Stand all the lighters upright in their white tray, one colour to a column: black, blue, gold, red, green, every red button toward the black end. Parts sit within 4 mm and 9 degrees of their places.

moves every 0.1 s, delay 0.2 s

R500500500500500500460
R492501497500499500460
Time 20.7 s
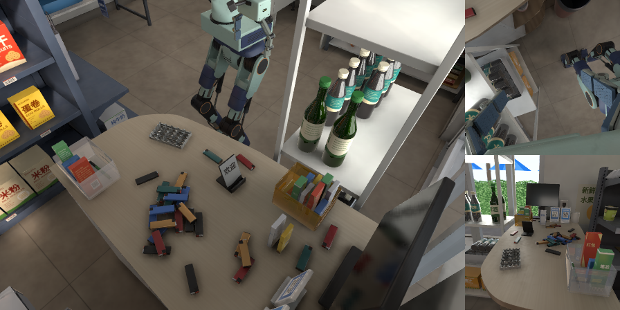C551 R520653497499600499433500574138e498553576

R480503494499498500460
R462505488498497501460
R445507484497495501460
R435509483496494501460
R432510487496493502460
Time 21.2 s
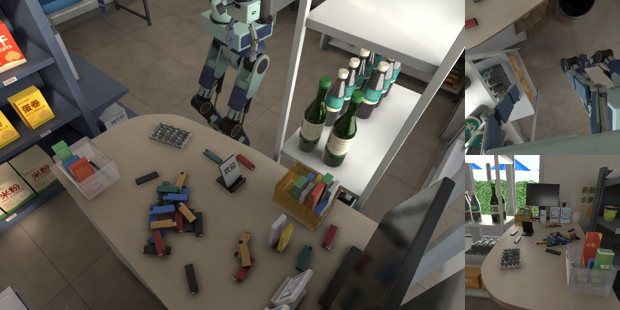C551 R505655492499600496429502571085e496553575

R431509492496493503464
R431509496496493503500
R431510499496493503500
R433510501496493503500
R433510504496493503500
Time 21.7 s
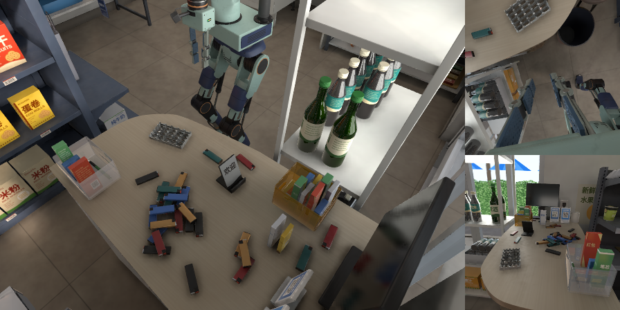C551 R467661489496599489420503560034e488554573

R432510507496493504500
R431511510496492504500
R434511513496492504500
R435511520496493504500
R437510526496493504500
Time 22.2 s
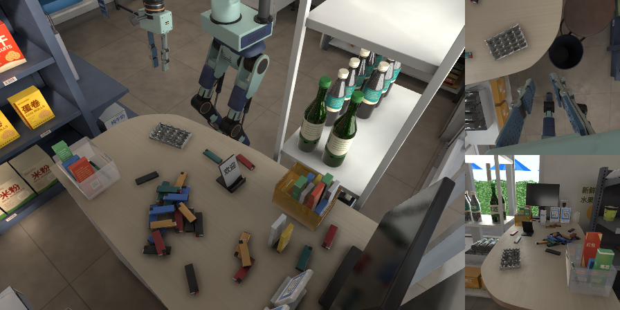C551 R430667494493598482412502548034e476557571

R450508524497494503500
R467506518498496503500
R485503509499498502500
R496501503
R499500500500500501500
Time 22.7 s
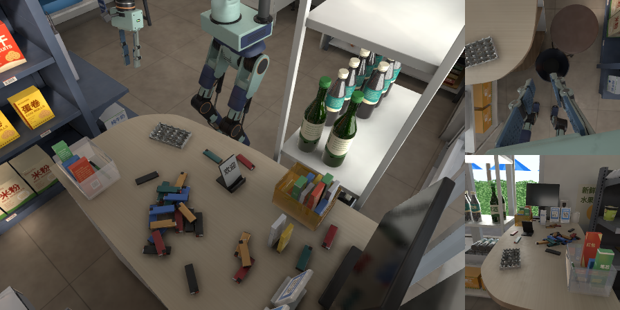C551 R407670505490597476408501539034e467559574

hold
hold
B500501500
B501504500
B503509500
B504513500
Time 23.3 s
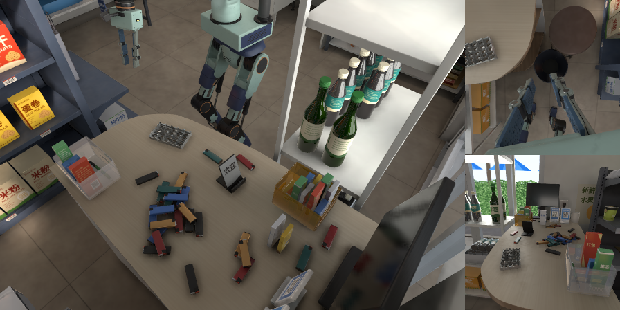C551 R406670504490597476408500539034e468559573

B505517500
B505520500
B506524500
B508527500
B509530500
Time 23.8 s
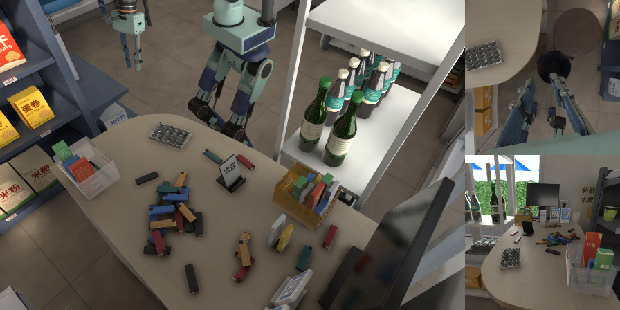C551 R411670496490597476408500539034e472559564

B509532500
B509534500
B510535500
B510537500
R500500500 B511538500
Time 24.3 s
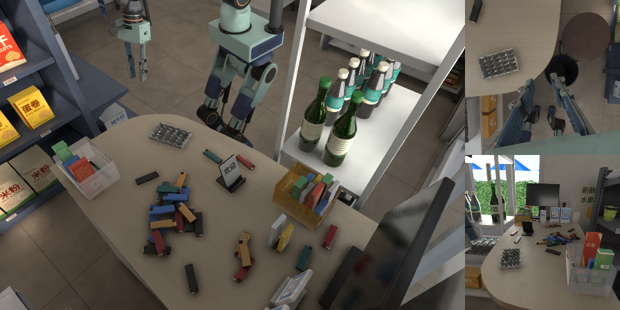C551 R419670480490597476408500539034e480559547

B511538500
B510536500
B510535500
B509534500
B509533501
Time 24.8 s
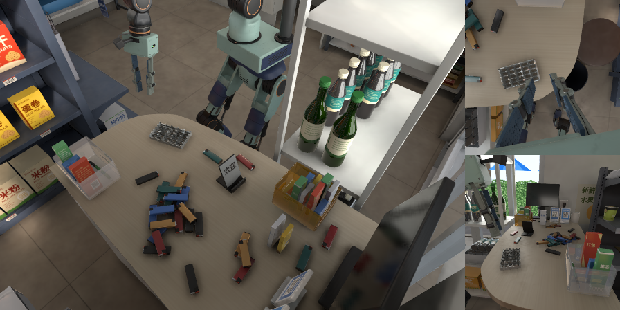C551 R428670461490597476408500539034e490559528

B509531501
B508528500
B507525499
B506522500
B505518500
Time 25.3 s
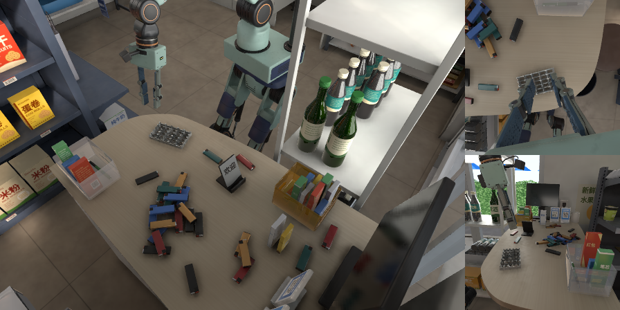C551 R436670445490597476408500539034e497559513

B504514500
B503510500
B501505500
hold
hold
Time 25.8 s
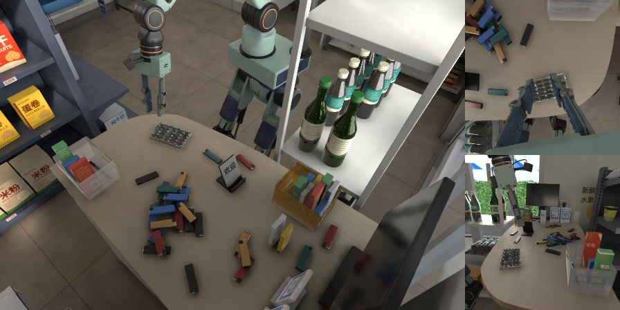C551 R440670437490597476408500539034e501559506

hold
hold
hold
R502501493498505497500
R506503484496512492500
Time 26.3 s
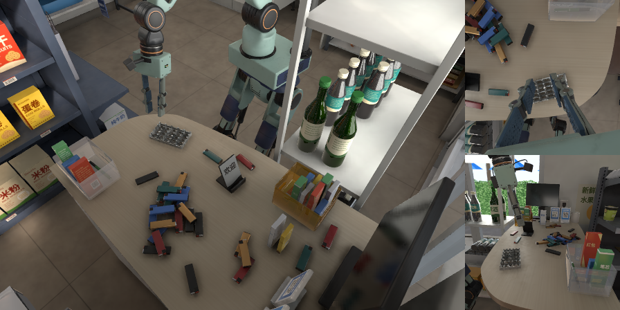C551 R440670437490597476408500539034e501559506

R510509472494521486500
R513515462493530481500
R515518457493533477500
R516519456494533476500
R516519456495532475500
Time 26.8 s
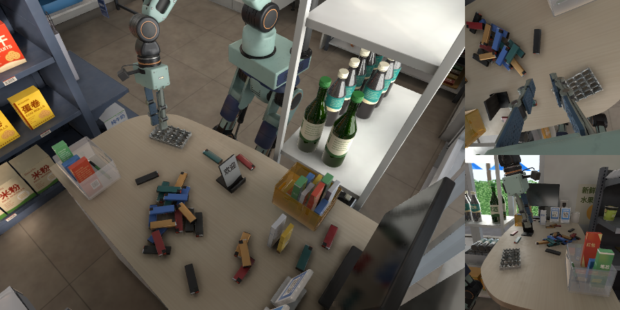C551 R445676421505594467437528572034e493565498

R516518457497531475500
R515518457498531474500
R516519456500531472500
R515519456502529471500
R516519456503528470500
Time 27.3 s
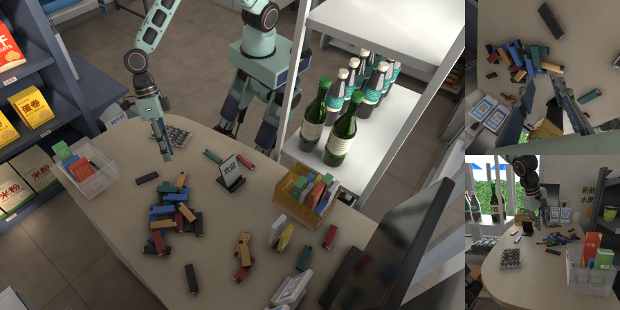C551 R454686397526585454507546589034e483579485

R515519456504527470500
R515520456506526469500
R515522458507524470500
R514523463507521473500
R509518478504512483500
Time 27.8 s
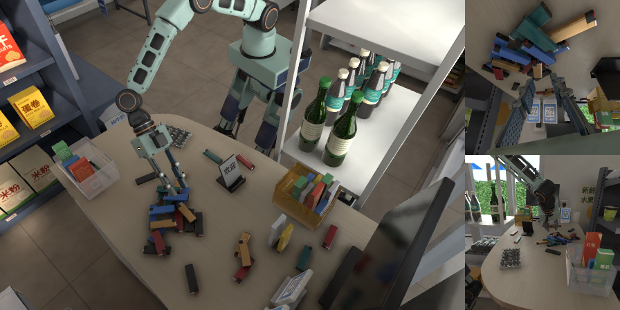C551 R462697373546570445568513572034e475603471

R503511493
R499504500499501500500
hold
hold
hold
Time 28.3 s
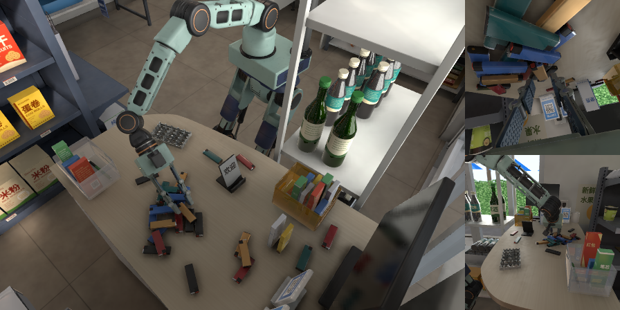C551 R464703367550564442576500565034e473612467

R500500500
R501501499
R501502498500499500500
R501504498
R500506499500499500500
R500506500
R500506500
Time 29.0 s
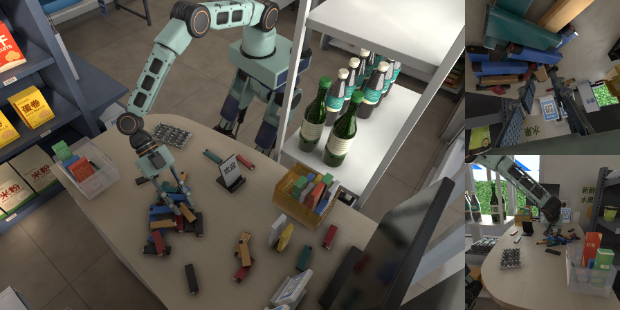C551 R464704367550564442575500566034e473614467

R500505500
R500505500
R500505500
hold
R500500500
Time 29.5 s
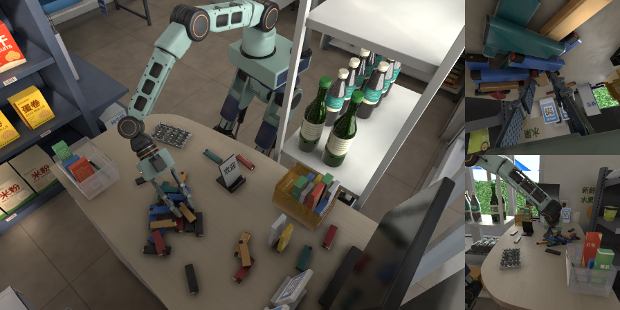C551 R464707367551564442575500566034e472616466

hold
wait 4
R500500501500500500479
hold
hold
hold
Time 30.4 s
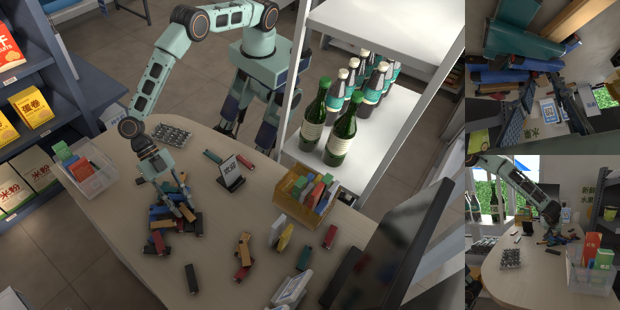C551 R464707367550564442575500566027e472615466

hold
hold
hold
hold
R500491500
R499483502499500502500
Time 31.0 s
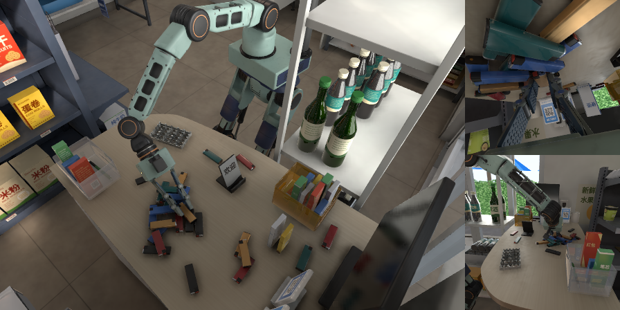C551 R464707367550564442575500566022e472615466

R496478516495497514500
R493479532491493527500
R492482540490491533500
R492488541492489534500
R493494539494488533500
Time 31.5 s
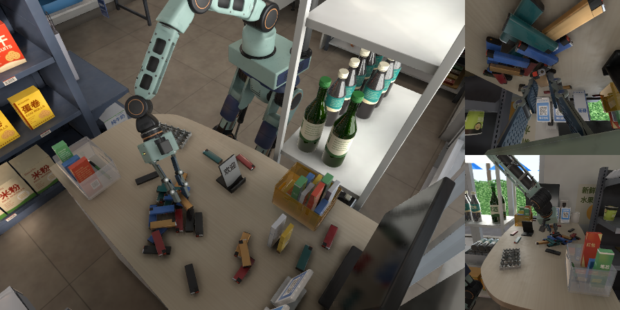C551 R462697378531571437564533569022e476591478

R493495536496488531500
R493497532498488528500
R494498530499488525500
R495500528499488522500
R495500528500488521500e461515553
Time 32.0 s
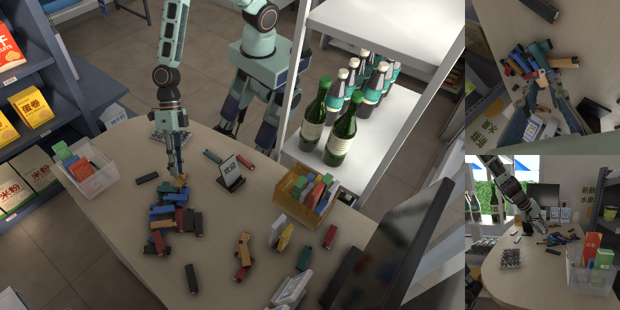C551 R458694397502576436520563575022e475577498

R492499533500485525500e463519556
R489497540500481531500e474515554
R487495545501478535500e485509551
R486497549502476536500e495503547
R486498551503474536500e502500547
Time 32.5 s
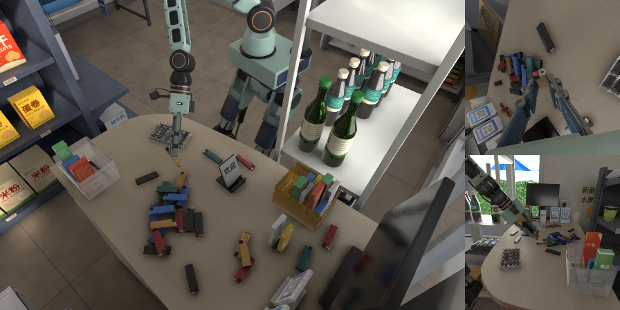C551 R453694418482573435463556574022e460583528

R486498551504474535500e506500548
R485501551505475534500e507503548
R485503546505477531500e506507545
R490506528504485521500e501509528
R495509508502494508500e495508506
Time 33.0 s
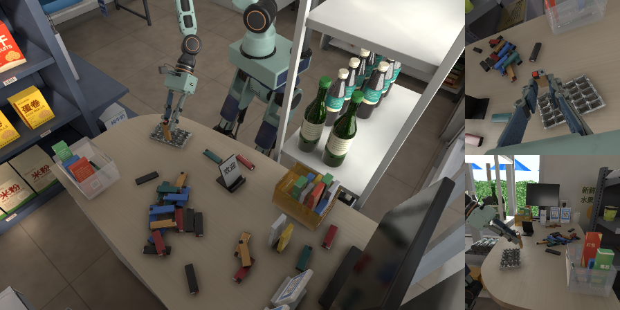C551 R446693445469562428411507544022e462585554

R498507497501499501500e495504495
hold
hold
R501505500500501500500
R501509500
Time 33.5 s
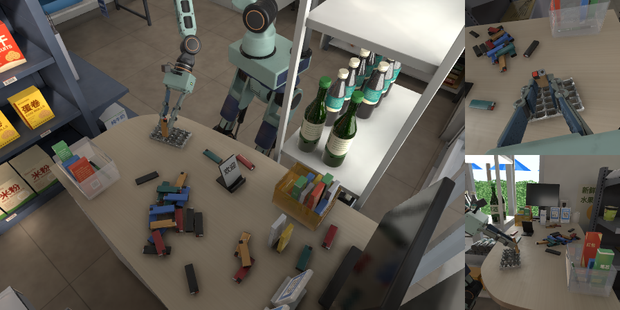C551 R444696447469561428408499539022e461587556

hold
R500501501
hold
hold
R499501500
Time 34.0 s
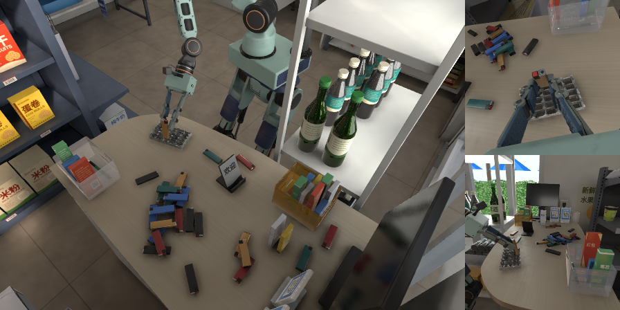C551 R445698447468561428408499540022e459589555

R499502500500500501500
R500503500499500501500
R501503501
R500504501500500500500
R499504500504500499500
R499504497508500497500
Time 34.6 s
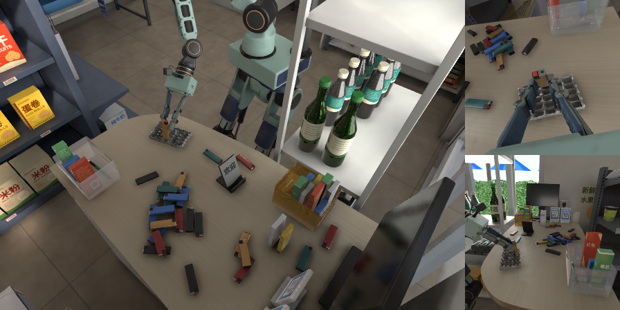C551 R444700448468561427408499540022e458592556

R499504496510500496500
R498504496510500496500
R499503496508500497500
R498501496506500498500
R498499496504500498500
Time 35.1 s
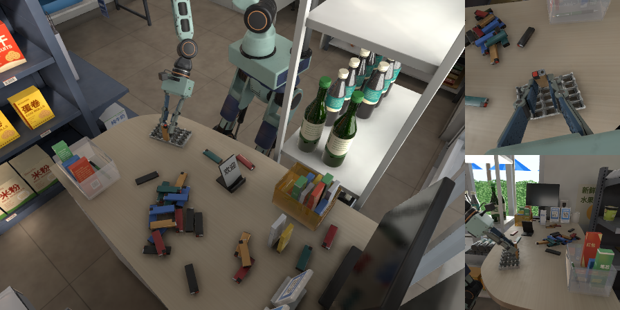C551 R444702446472573438408498539022e463580541

hold
hold
hold
R500500500500500500510
R500500500500500500506
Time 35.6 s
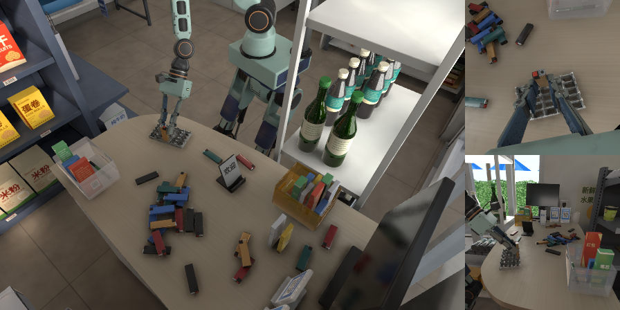C551 R443702445473576440408499539022e465577537

hold
hold
R501497502
R503491506
R506481511501499500505
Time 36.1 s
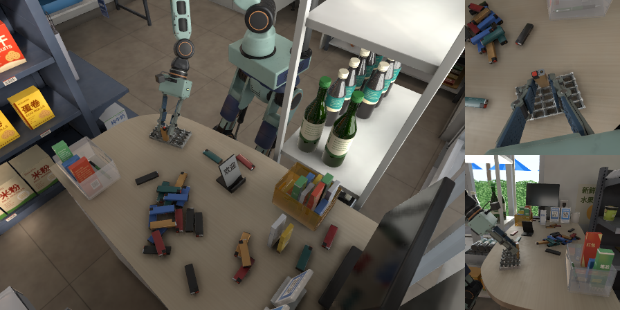C551 R443701445473576440408499539029e466577537

R511470517502497500500
R519473511505489501500
R529491494511475503500
R535508477515464503500
R537515470515460502500
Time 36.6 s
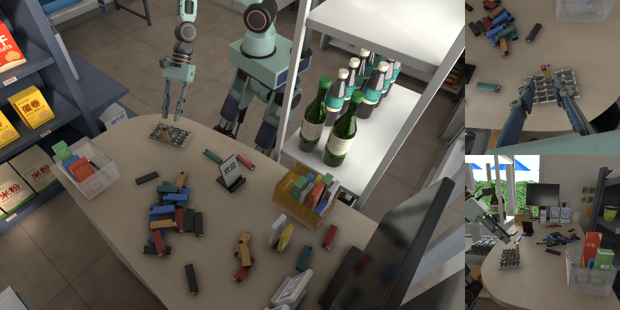C551 R452691449483581443402494521034e480565539

R537515471512459501500
R536515471509459499500
R536517471507460498500
R534520472504461497500e470535465
R527520479502469497500e475534470
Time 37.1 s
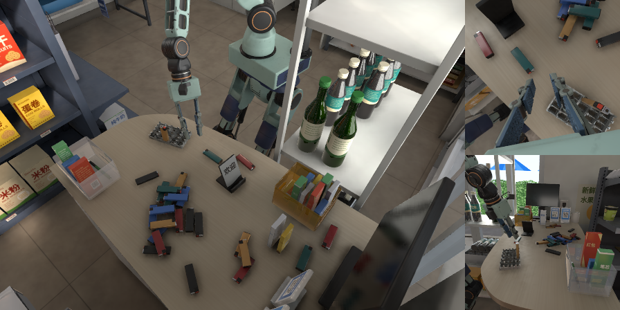C551 R472699433519591463416496446034e470574519

R513515490501486498500
R503508498
R500503501
hold
hold
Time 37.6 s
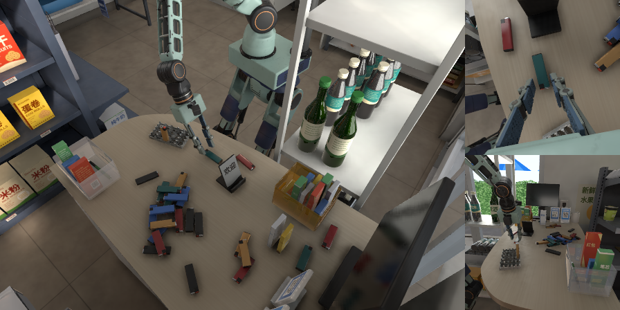C551 R479706427531591473434500425034e463584510

hold
R499501500
R498502501
R498504501
R499505501
R500506500
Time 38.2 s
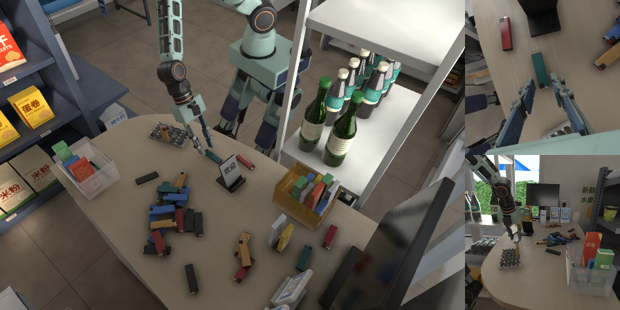C551 R478707427531591473434500425034e462584511

R500506500
R500506500
R500505500
R500505500
R500504500
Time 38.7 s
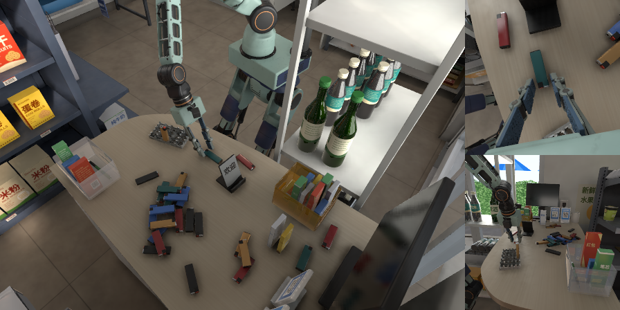C551 R478710428531591473434500425034e461586510

R500500500
hold
hold
hold
hold
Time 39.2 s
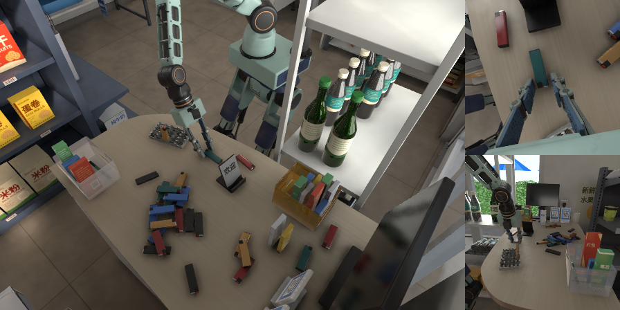C551 R478710428531591472434500425034e461586509

hold
R500500500500500500480
hold
hold
hold
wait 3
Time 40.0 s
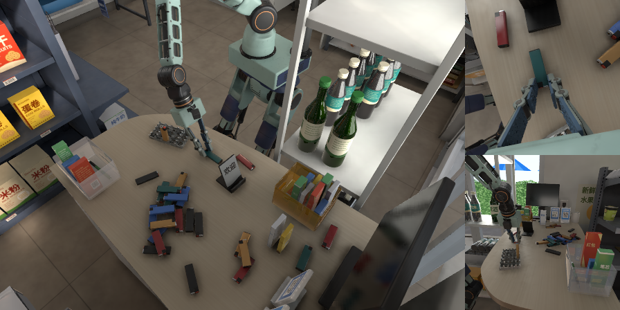C551 R478710428531591473434500425022e461586509

hold
R500492500
R500482500501500501500
R498464499507501506500
R495449496514501512500
R490446494520501518500
R483452492525501522500
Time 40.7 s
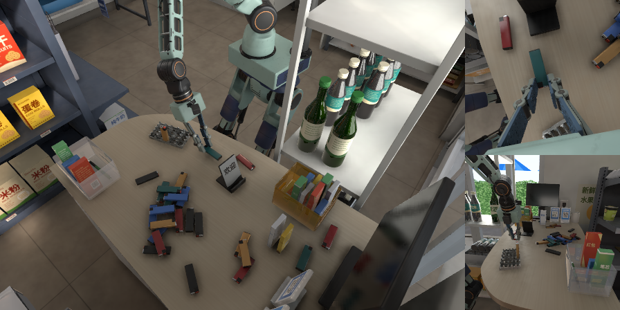C551 R477699427525594478433501426022e473574507

R472465489528502526500
R462480488528502529500
R457494488528502530500
R456504488528502531500
R462514489528501531500
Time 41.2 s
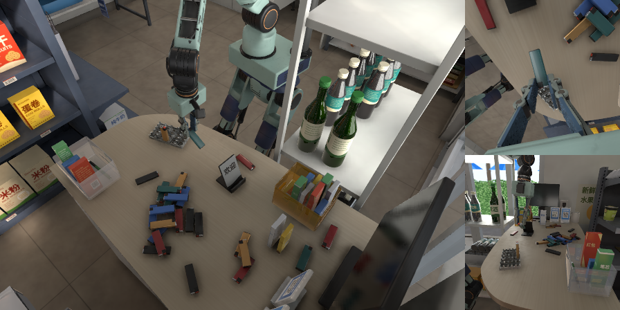C551 R463679422482595525429505430022e491579478

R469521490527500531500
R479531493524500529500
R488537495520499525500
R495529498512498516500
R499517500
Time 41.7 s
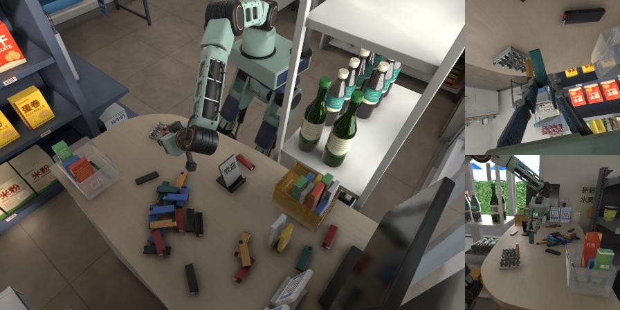C551 R447690417445552565424501435022e502620448

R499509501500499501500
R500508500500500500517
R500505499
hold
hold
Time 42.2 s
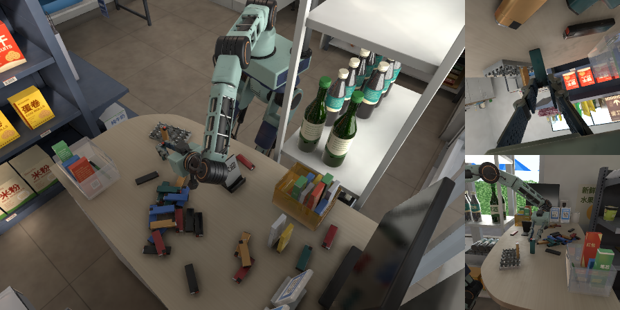C551 R446697417439542567425498434025e504628446

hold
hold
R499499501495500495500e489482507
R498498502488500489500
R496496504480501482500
